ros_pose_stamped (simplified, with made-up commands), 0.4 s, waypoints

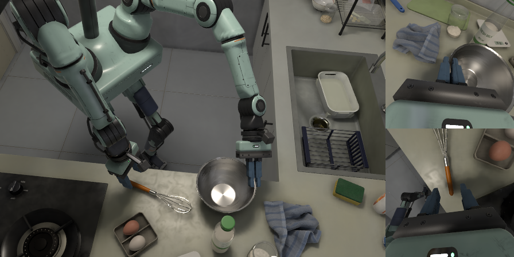R 316 -257 64, 16 5 -99, 28 -96 0, 50. L 606 -39 85, 58 -60 -55, -69 -72 5, 9. Camera 720 -506 985, -34 45 -82, 76 65 4
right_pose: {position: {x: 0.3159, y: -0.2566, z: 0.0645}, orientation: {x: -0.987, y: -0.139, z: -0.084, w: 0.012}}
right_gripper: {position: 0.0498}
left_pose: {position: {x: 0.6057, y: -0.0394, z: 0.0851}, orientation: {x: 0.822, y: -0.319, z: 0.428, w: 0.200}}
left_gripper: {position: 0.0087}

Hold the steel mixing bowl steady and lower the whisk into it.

right_pose: {position: {x: 0.3735, y: -0.2392, z: 0.0723}, orientation: {x: -0.987, y: -0.140, z: -0.082, w: 0.012}}
left_pose: {position: {x: 0.6069, y: -0.0397, z: 0.0844}, orientation: {x: 0.822, y: -0.319, z: 0.430, w: 0.195}}
left_gripper: {position: 0.0004}
